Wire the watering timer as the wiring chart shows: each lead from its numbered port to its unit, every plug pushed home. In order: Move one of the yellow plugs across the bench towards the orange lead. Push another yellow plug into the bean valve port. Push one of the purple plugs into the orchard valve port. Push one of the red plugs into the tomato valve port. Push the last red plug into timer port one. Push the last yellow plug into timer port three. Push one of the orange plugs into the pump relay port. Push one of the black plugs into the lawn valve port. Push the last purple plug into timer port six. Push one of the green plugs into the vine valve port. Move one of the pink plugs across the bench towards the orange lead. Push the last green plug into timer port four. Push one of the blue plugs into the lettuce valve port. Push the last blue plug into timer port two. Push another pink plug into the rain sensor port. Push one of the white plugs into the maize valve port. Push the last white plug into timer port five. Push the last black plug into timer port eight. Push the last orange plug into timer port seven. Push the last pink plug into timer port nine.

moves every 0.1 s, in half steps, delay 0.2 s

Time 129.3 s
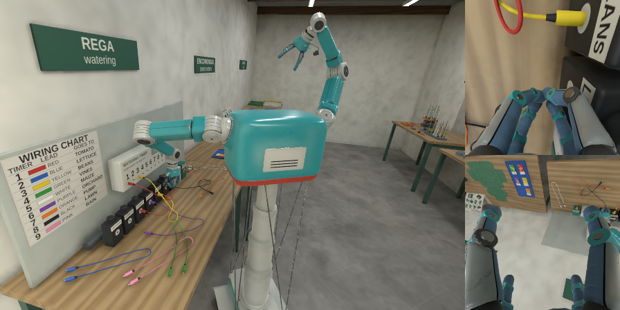C521 R576489587458577548415485449126t500427623i572500623m500572623r428500623e641503581 L416675557493600502416495446005t500509622i503500620m500490622r484500623e404576503

L495496504
hold
hold
L497496501501500503500
L500498500501500506500
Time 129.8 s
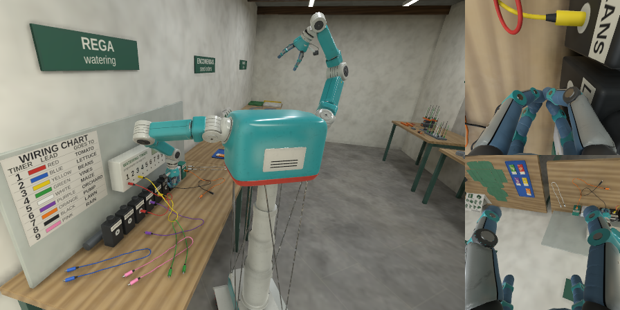C521 R576489587457577548415485449126t500427623i572500623m500572623r428500623e641503581 L416674557493600502416495447005t500509622i503500620m500490622r484500623e404576503

L504498498503498507500
L505498496
L506498494502498504500t500480486i478500481m500526480r531500478
L507498493499498504500t500484490i483500487m500521486r525500484
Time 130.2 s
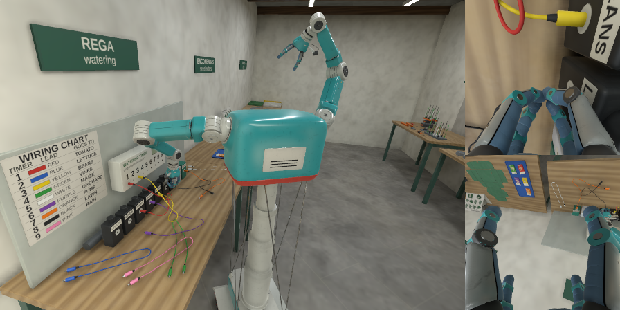C521 R575489587458577548415485449126t500427623i572500623m500572623r428500623e641503581 L416675557490599503416493446005t500509622i503500620m500490622r484500623e404576502

Lt500483489i481500485m500523484r527500482
Lt500484490i483500486m500521486r525500484
hold
hold
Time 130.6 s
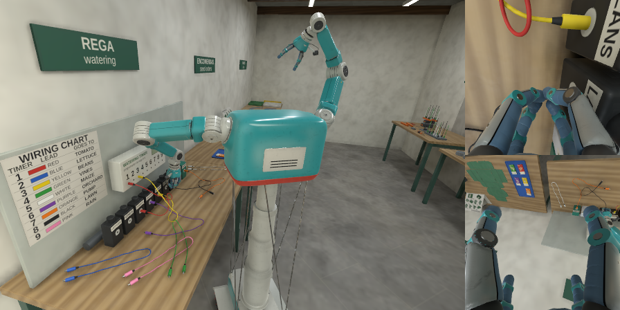C521 R575489587458577548415485449126t500427623i572500623m500572623r428500623e641503581 L417675556488599503417491445006t500509622i503500621m500490622r484500623e404577502

L507478497
L509456497
L514432497
L524418496
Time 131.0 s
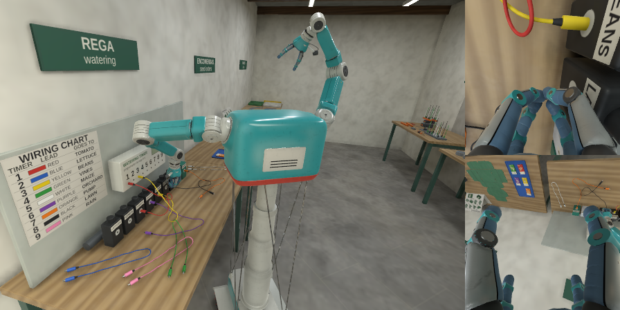C521 R575489587458577548415485449126t500427623i572500623m500572623r428500623e641503581 L418671556488599502417491445006t500509622i503500621m500490622r484500623e403574501

L547414495
L571426494t500483489i481500485m500523484r527500483
L593474494501500503500
L608526492500500507500t500484490i482500487m500522486r525500484
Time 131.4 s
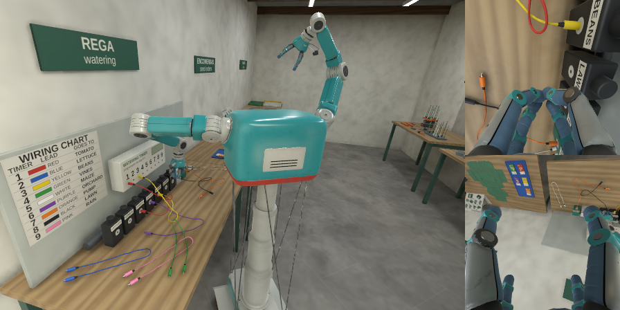C521 R575489587458577548415485449126t500427623i572500623m500572623r428500623e641503581 L430653555487599503417491445006t500509622i503500621m500490622r484500624e403566499

L611554491502500508500
L606562491502500508500i482500486
L606564491502500508500m500522485e544604572
L608562489502500511500
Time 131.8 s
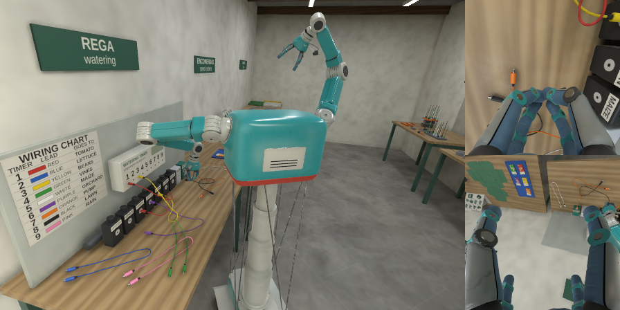C521 R575489587458577548415485449126t500427623i572500623m500572623r428500623e641503581 L453666554481598504418486445006t500509622i503500621m500490622r484500623e407584512

L602558490
L593556489501500506500
L574554493
L557550494
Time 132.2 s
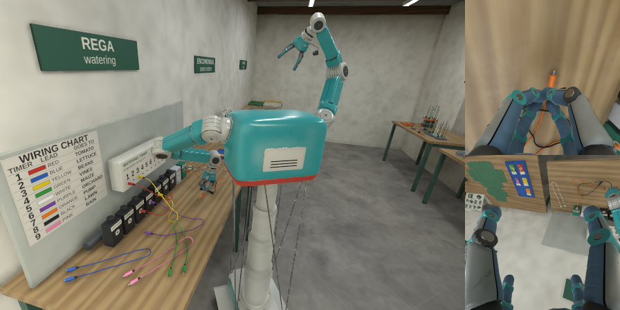C521 R575489587458577548415485449126t500427623i572500623m500572623r428500623e641503581 L472677552476597505419483444006t500509622i503500621m500490622r484500623e420606525

L532544495
L514534497
L506518499
hold
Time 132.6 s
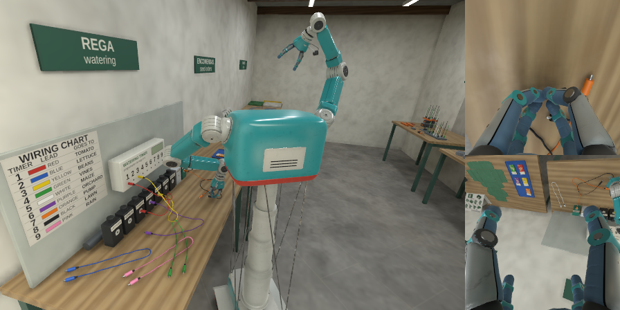C521 R575489587458577548415485449126t500427623i572500623m500572623r428500623e641503581 L480688552475597505419482444006t500509622i503500621m500490622r484500624e428615527

hold
hold
L498496499t500486491i485500488m500518487r523500486
L498494499t500499496i500500496m500505495r510500493
L500492500t500513500i517500501m500489500r495500498
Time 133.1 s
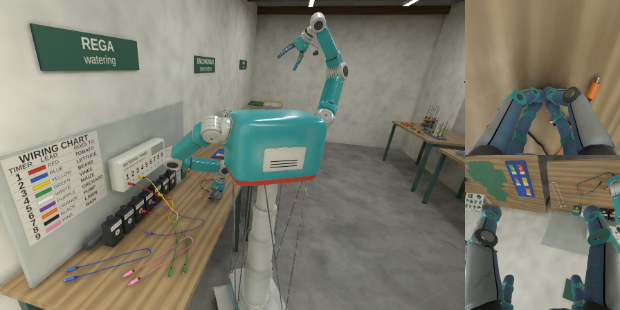C521 R575489587458577548415485449126t500427623i572500623m500572623r428500623e641503581 L480689552476597505419483444005t500509622i503500621m500490622r484500624e428615527

L500488500t500515501i523500503m500483502r489500500
L500474500t500517502i523500504m500481503r487500502
L500456500t500509501i513500502m500489502r491500502
L498440499503490499500
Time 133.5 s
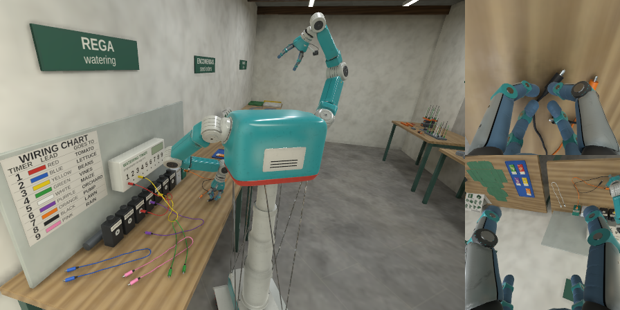C521 R575489587458577548415485449126t500427623i572500623m500572623r428500623e641503581 L480685552476597505419483445038t500526623i525500623m500475623r475500623e428614527

L499436502506476499500i501500500r499500500
L499454502508458498500
L497476501511444498500
L497490501514436497500
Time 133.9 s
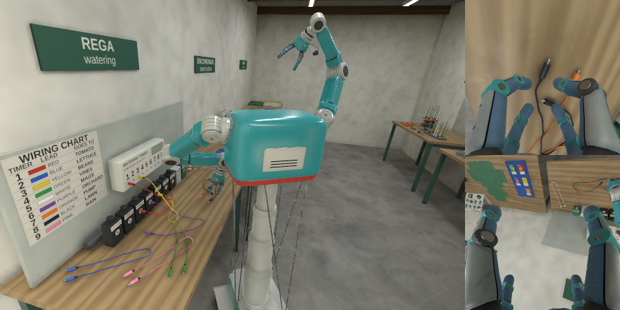C521 R575489587458577548415485449126t500427623i572500623m500572623r428500623e641503581 L479675552476597505429486431041t500528623i527500623m500473623r473500623e426612526

L499498502514434497500e508522477
L499502502514434497500
L499502502514434497500
L499502502513434499500
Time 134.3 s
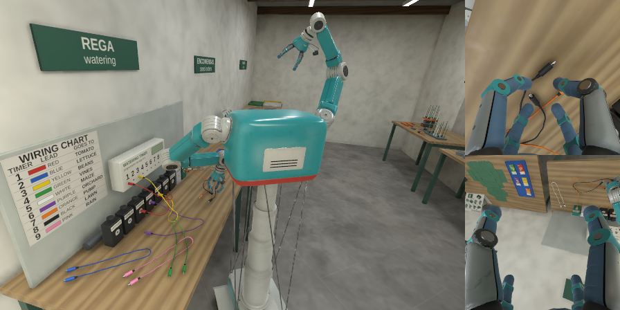C521 R575489587458577548415485449126t500427623i572500623m500572623r428500623e641503581 L479674553476597503476497403041t500528623i527500623m500473623r473500623e427617521

L499502502514434500500
L499504502514434500500
L499504502516434498500
L497502501514438500500
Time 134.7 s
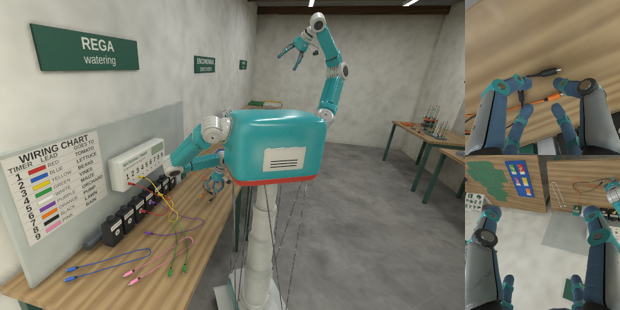C521 R575489587458577548415485449126t500427623i572500623m500572623r428500623e641503581 L479676553475597501519506402041t500528623i527500623m500473623r473500623e431623515

L499502502512442500500e519522479
L499502502510450499500
L499504502510458499500
L497506501507470500500
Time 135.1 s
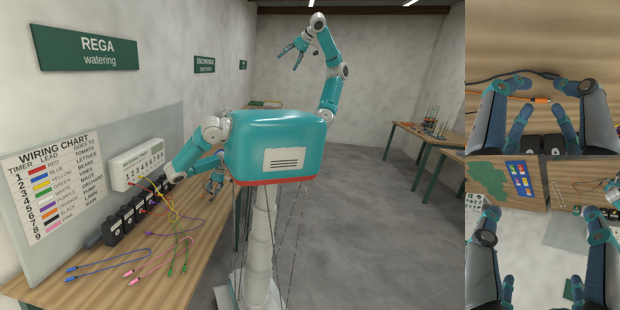C521 R575489587458577548415485449126t500427623i572500623m500572623r428500623e641503581 L478677554476597500558514420041t500528623i527500623m500473623r473500623e435628509

L500506500504480501500
L500504500
L500500500502496501500
hold
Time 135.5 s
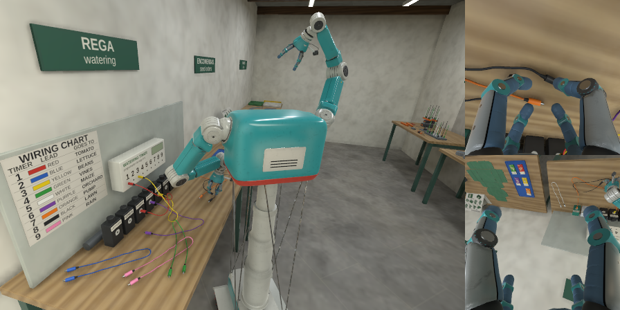C521 R575489587458577548415485449126t500427623i572500623m500572623r428500623e641503581 L478679554475597499571518432041t500528623i527500623m500473623r473500623e437630507

hold
Le493494507
L500496500500502500500e478478526
L500496500e464462544
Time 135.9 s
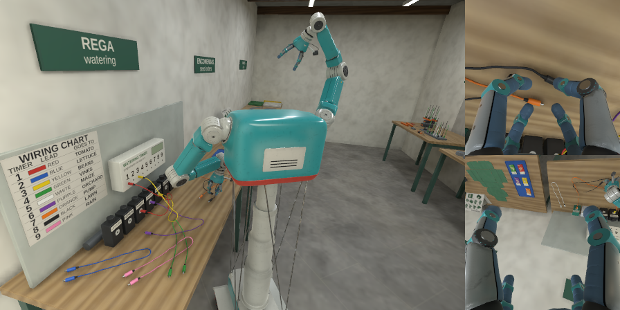C521 R575489587458577548415485449126t500427623i572500623m500572623r428500623e641503581 L478679554475597500571518432041t500528623i527500623m500473623r473500623e437630507

Le462454554
Le467450557
Le472448558
Le479446558
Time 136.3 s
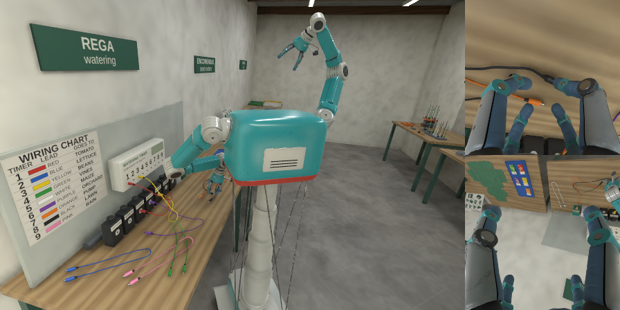C521 R575489587458577548415485449126t500427623i572500623m500572623r428500623e641503581 L478679554475597500571518432042t500528623i527500623m500473623r473500623e430621518

Le483446558
Le489444560
Le495444559
Le500446555
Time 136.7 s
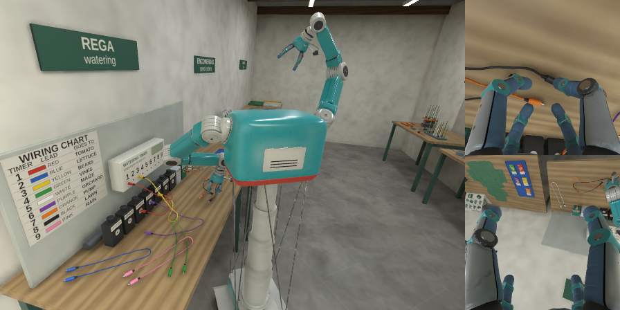C521 R575489587458577548415485449126t500427623i572500623m500572623r428500623e641503581 L478679554475597500571518432042t500528623i527500623m500473623r473500623e426609531

hold
Le501488513
hold
hold
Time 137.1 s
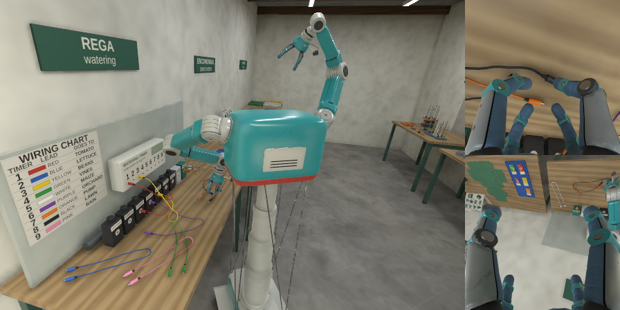C521 R575489587458577548415485449126t500427623i572500623m500572623r428500623e641503581 L478679554475597500571518432042t500528623i527500623m500473623r473500623e426602538

hold
L498496499500490500500t500503500i504500500m500496500r496500500
L496496499501480498500
L494496501502468497500t500503500
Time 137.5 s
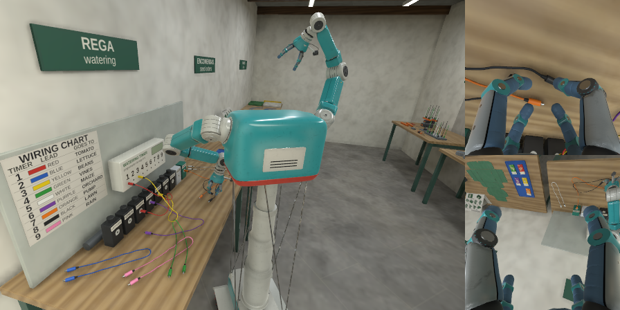C521 R575489587458577548415485449126t500427623i572500623m500572623r428500623e641503581 L478679554476597499574518435044t500529623i529500623m500471623r472500623e426602538

L496494499501458496500
L496492499501448496500
L494492501501442496500e493506481
L494494501499438497500e494504484
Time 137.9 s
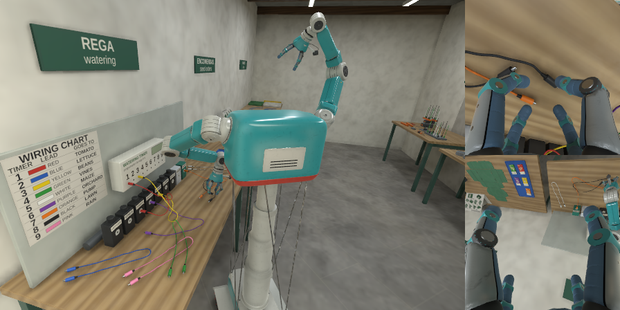C521 R575489587458577548415485449126t500427623i572500623m500572623r428500623e641503581 L477678554480598492592516464049t500531623i531500623m500469623r469500623e424604534

L496494499498438499500
L496494499499440502500
L497494501499444502500
L497494501496452502500
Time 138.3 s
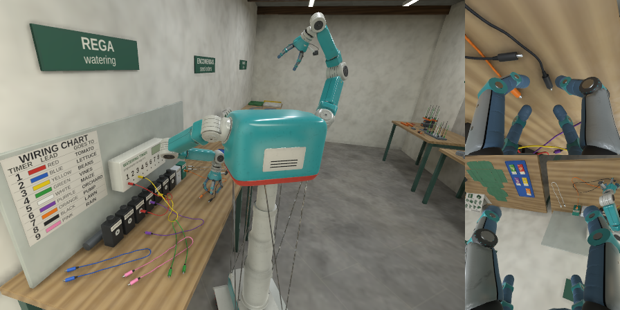C521 R575489587458577548415485449126t500427623i572500623m500572623r428500623e641503581 L476677554485598485599515503049t500531623i531500623m500469623r469500623e423605530

L496498499496462502500
L497502501499472502500
L496508499499482502500
L498504499500490500500
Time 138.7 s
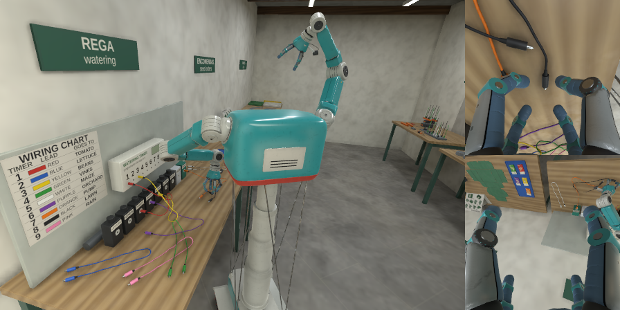C521 R575489587458577548415485449126t500427623i572500623m500572623r428500623e641503581 L475678554489597479593517531049t500531623i531500623m500469623r469500623e423607528

hold
hold
L506502494500512500500
L509506489497520501500
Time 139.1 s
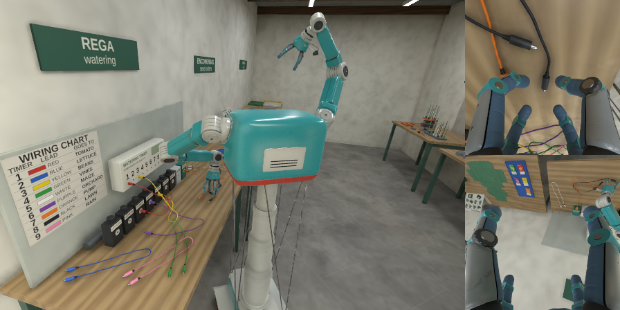C521 R575489587458577548415485449126t500427623i572500623m500572623r428500623e641503581 L475678554490597478592517536049t500531623i531500623m500469623r469500623e423608527

L507502493499514502500
L504498498500506500500
hold
hold
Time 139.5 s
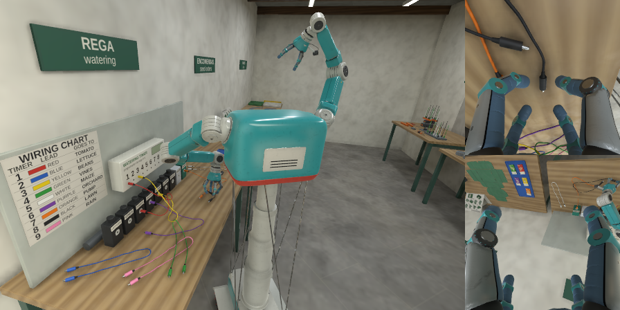C521 R575489587458577548415485449126t500427623i572500623m500572623r428500623e641503581 L476680553488597479595518526049t500531623i531500623m500469623r469500623e424609528

L500500500t500496500i496500500m500504500r505500500
L500516500t500495500i495500500m500505500
L501532498t500495500i495500500m500505500r505500500
L499536497t500495500i495500500m500505500r505500500
